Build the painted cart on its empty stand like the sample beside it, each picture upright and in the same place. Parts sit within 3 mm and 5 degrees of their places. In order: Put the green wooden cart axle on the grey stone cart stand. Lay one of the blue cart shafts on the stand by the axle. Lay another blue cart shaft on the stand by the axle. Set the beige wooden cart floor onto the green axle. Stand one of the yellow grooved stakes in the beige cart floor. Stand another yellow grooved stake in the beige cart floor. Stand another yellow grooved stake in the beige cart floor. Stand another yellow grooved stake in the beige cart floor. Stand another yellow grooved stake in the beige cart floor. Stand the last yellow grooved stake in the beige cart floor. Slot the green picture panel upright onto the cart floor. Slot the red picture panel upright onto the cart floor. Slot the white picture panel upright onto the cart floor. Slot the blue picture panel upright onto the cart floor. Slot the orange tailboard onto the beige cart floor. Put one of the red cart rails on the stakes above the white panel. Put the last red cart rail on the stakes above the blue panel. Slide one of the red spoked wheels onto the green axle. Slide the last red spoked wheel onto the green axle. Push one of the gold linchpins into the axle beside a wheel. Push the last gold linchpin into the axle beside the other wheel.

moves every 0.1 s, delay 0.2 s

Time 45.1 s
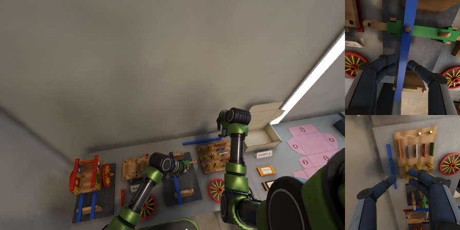C551 R565689370500600500516500401025t500478645i512521646m488521646e552655270 L500715317498600500598502521022t500520645i512481646m488481646e442657238 E490551

R480538514 L494477499501498500500
R474551518 L482471499502494500500t500501500m500499500
R471558520 L466468500504490499500
R472557519 L449468499505485498500
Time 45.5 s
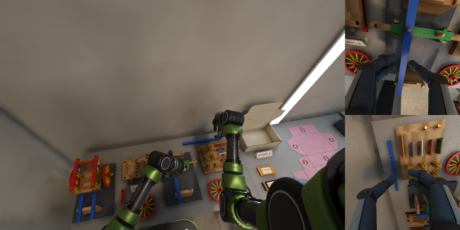C551 R561699374500600500516500401025t500478645i512521646m488521646e551655271 L499710317498600500597502522024t500521645i512480646m488480646e442657237 E490551

R474551518 L437469499506481498500
R479540513 L431470498507479498500
R486527509 L429470498508478499500
R492515504 L429471498508478499500
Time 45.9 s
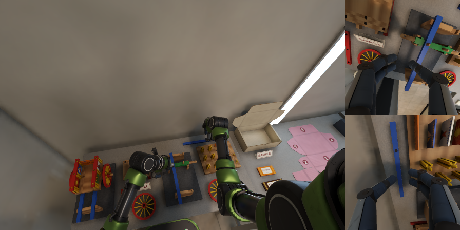C551 R551718381500600500516499401025t500478645i512521646m488521646e550654277 L481699317500600506591497540026t500522645i512480646m488479646e438657228 E490551

L429471499508478500500
L430471499508478501500
L430470499508478501500
L430470499508478502500
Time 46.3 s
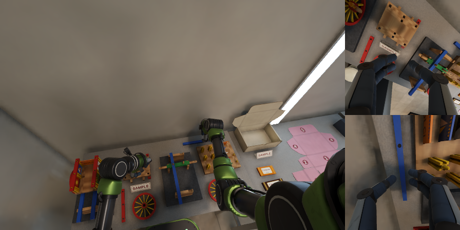C551 R549724383500600500516500401025t500478645i512521646m488521646e549653280 L456688318499599516577491563026t500522645i512480646m488479646e438656215 E490551

L429471500508478502500
L431472500507478503500
L434473500507479503500
L441475500506482504500
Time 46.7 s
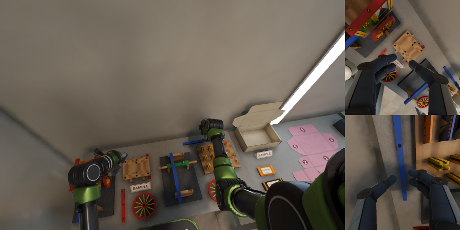C551 R548724383500600500516500401025t500478645i512521646m488521646e549653280 L432678318493597524558484580026t500522645i512480646m488479646e444655211 E490551

L449479500505484503500
L461483499504488503500
L473488499503491502500
L484493499502495502500
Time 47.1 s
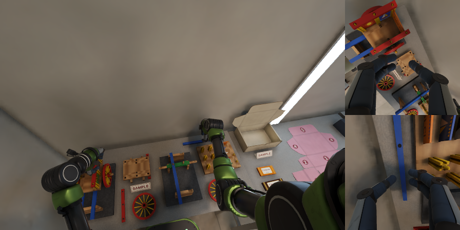C551 R549724383500600500516500401025t500478645i512521646m488521646e549653280 L411669318485595528540480589026t500522645i512480646m488479646e448656216 E490551

hold
hold
hold
hold
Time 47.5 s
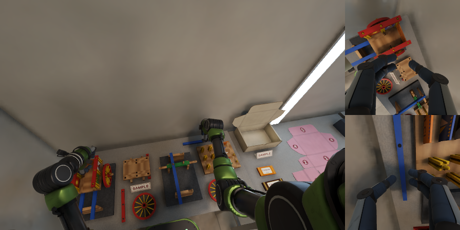C551 R549724383500600500516500401025t500478645i512521646m488521646e549653280 L406667319481594530535478591026t500522645i512480646m488479646e448656218 E490551

hold
hold
L501500499
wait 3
R500504500
R500510500
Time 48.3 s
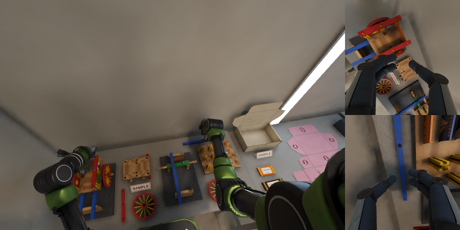C551 R549724383500600500516500401025t500478645i512521646m488521646e549653280 L406667319481594530535478591026t500522645i512480646m488479646e448656218 E490551

R500520500
R500528500500500501500
R500530500
R500527500500500500500
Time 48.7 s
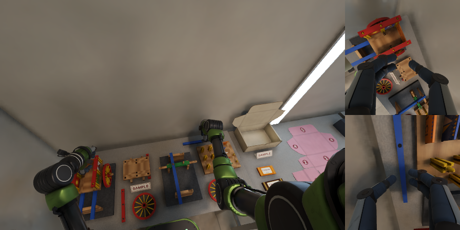C551 R549727383500600500516500401025t500478645i512521646m488521646e549653281 L406667319481594530535478591026t500522645i512480646m488479646e448656218 E490551

R500520499
R500512499t500503500i500496500m500496500
Rt500510500i500496500m500495500
Rt500507500i500496500m500496500
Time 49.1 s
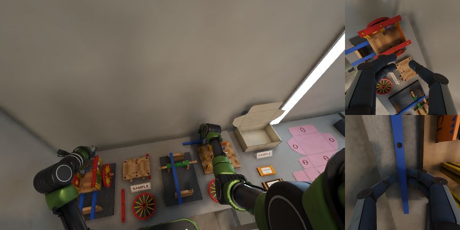C551 R548737384500600500516500401025t500478645i512520646m488520646e549651285 L406667319481594530535478591026t500522645i512480646m488479646e448656218 E490551

Ri500496500m500495500
Rt500504500i500496500m500495500
Rt500501500i500501500m500498500
Rt500506498i500497499m500497499
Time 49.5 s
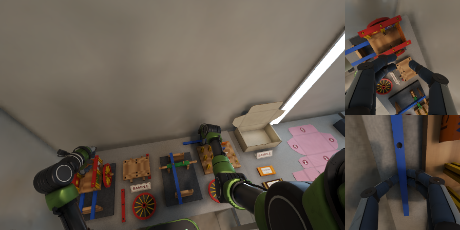C551 R549738384500600501516501401014t500484645i512516646m488516647e550651286 L406667319481594530535478591026t500522645i512480646m488479646e448656218 E490551

Rt500511495i500492497m500493497
Rt500515493i500489496m500490496
R500497497m500490496
R500489497i500489496m500489496
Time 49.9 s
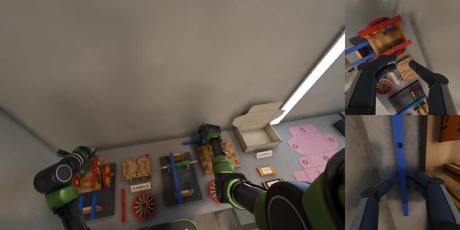C551 R549738384500600500516500401012t500486645i512515646m488514646e550651286 L406667319481594530535478591026t500522645i512480646m488479646e448656218 E490551

R499475496500498500500
R497462492500495500500t500513495
R492450482500488500500
R486443472500481500500
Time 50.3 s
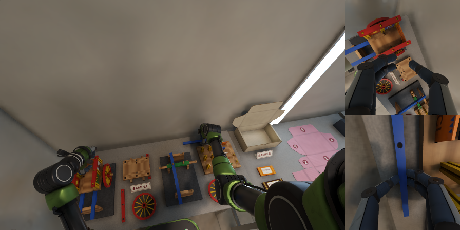C551 R548735383500600500517500401011t500487644i512514646m488514646e549652283 L406667319481594529535478591026t500522645i512480646m488479646e448656218 E490551

R481439463500474500500
R478440457500469500500
R475449450499465500500
R472461445499461501500
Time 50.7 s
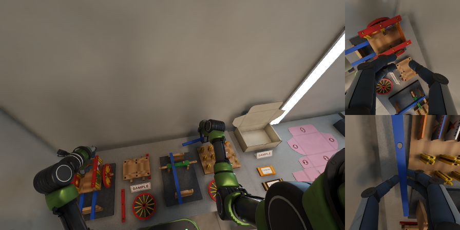C551 R544716375500600500536500407011t500486644i512514646m488514646e549655272 L406667319481594530535478591026t500522645i512480646m488479646e448656218 E490551

R470476440499457501500
R468488437499455501500
R467497435499454500500
R467501436499454500500
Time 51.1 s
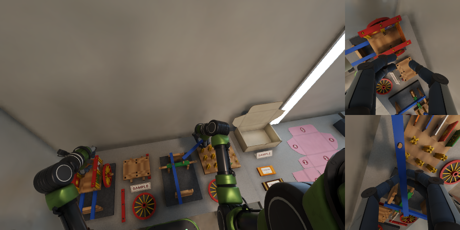C551 R535701357500600501573500432011t500486644i512514646m488514646e549657259 L406667319481594530535478591026t500522645i512480646m488479646e448656218 E490551

R469503439499456501500
R472503444499460501500
R477505453499467501500
R482507463499474501500
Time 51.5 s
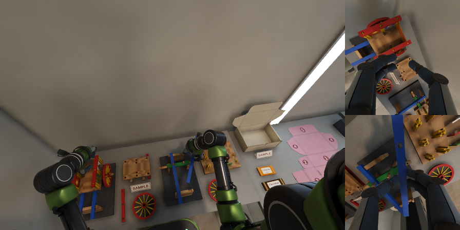C551 R523701335501600501598499481011t500486644i512514646m488514646e549657246 L406667319481594530535478591026t500522645i512480646m488479646e448656218 E490551

R489509476499483501500
R494510487499491500500
R498510495
R499509498
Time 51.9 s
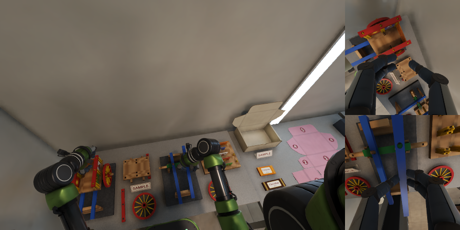C551 R516703321500600501599500515011t500486644i512514646m488514646e551657240 L406667319481594530535478591026t500522645i512480646m488479646e448656219 E490551

R500506499
R500504499
hold
hold
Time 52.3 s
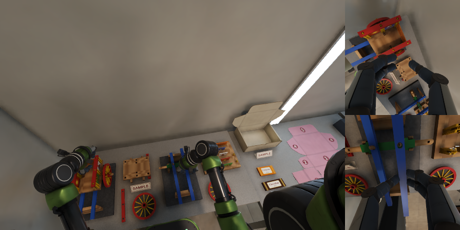C551 R515706320500600500598500518011t500486644i512514646m488514646e551657239 L406667319481594530535478591026t500522645i512480646m488479646e448656218 E490551

hold
R500501499501499499500
R499503500501499497500
R499505500
R499507500500499497500
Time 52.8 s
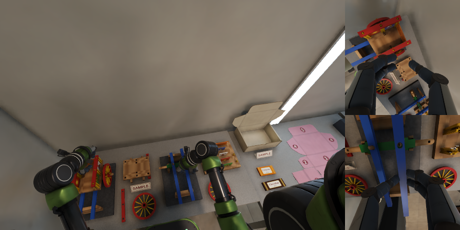C551 R515707320501600500598499519011t500486644i512514646m488514646e552657239 L406667319481594530535478591026t500522645i512480646m488479646e448656218 E490551

R500509499
R500511499
R500513499
R501515499
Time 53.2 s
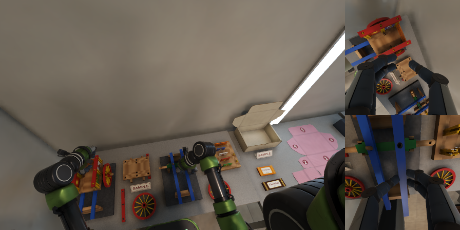C551 R515709321504600500598496520011t500486644i512514646m488514646e552657240 L406667319481594530535478591026t500522645i512480646m488479646e448656218 E490551

R501512499
R500508499
hold
R500501499
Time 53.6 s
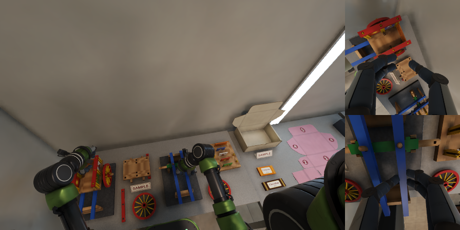C551 R515714321504600500598496520011t500486644i512514646m488514646e552657240 L406667319481594530535478591026t500522645i512480646m488479646e448656218 E490551

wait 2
Rt500506498i500494498m500494498
Rt500499500i500499500m500499500
Rt500499500i500502500m500502500
Rt500498500i500503500m500503500
Rt500497500i500504500m500504500
Rt500497500
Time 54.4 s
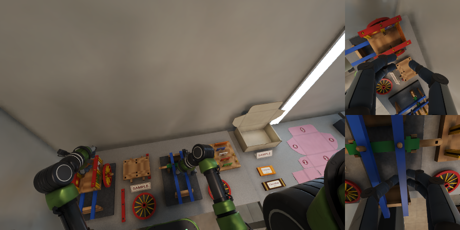C551 R515715321504600500598496520014t500484645i512516646m488516646e552657240 L406667319481594530535478591026t500522645i512480646m488479646e448656218 E490551

Rt500497500m500503500
Rt500497500i500502500
R500497499
R500492499
R499485499502499500500t500491500i500508500m500508500
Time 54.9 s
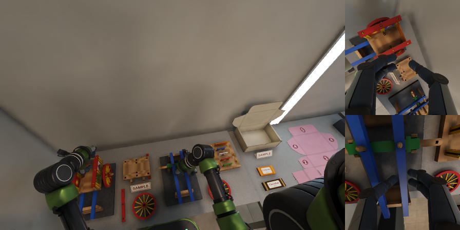C551 R515715321504600500598496520022t500481645i512519646m488520646e552657240 L406667319481594530535478591026t500522645i512480646m488479646e448656218 E490551

R497478499504496500500t500483500i500516500m500517500
R493476499508490499500t500476500i500523500m500524500
R488479500514481498500t500474500i500527500m500527500
R484485500520472497500t500473500i500528500m500527500
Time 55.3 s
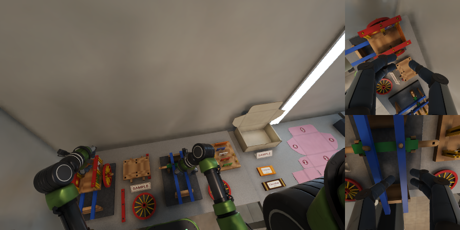C551 R514710321504600503597495522045t500468645i512530647m488531647e552657239 L406667319481594530535478591026t500522645i512480646m488479646e448656218 E490551

R480490500524466497500t500473500i500526500m500525500
R479493500526463496500t500479500i500522499m500522499
R478494501526462496500
R478494501526462496500t500494500
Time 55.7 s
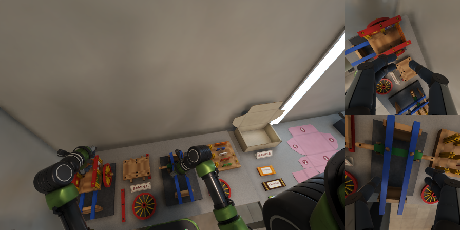C551 R510705321504597525587485547104t500438646i512560647m488560647e555656236 L406667319481594530535478591026t500522645i512480646m488479646e448656218 E490551

R478493502525462495500i500502500m500502500
R478494502525462495500
R478494503524461494500
R478494503524461493500
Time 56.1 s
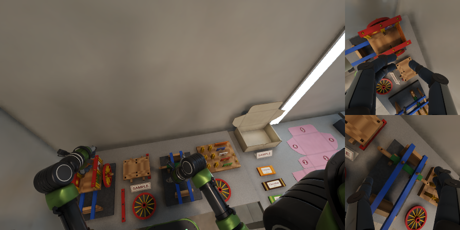C551 R501703323490584553557461572126t500425646i512574646m488574646e560655232 L406667319481594530535478591026t500522645i512480646m488479646e448656219 E490551

R477493504524461492500
R477493504524461491500
R477493504524461491500
R476493505524462490500
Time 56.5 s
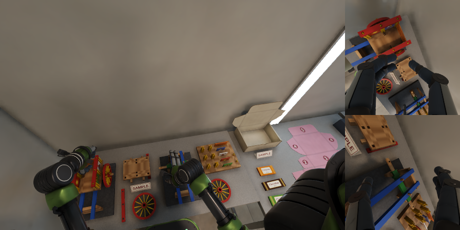C551 R493700325468568566516435575126t500425646i512574646m488574646e563654231 L406667319481594530535478591026t500522645i512480646m488479646e448656219 E490551

R476493505524462489500
R476493505523462487500
R476494505523462486500
R476495505522463485500
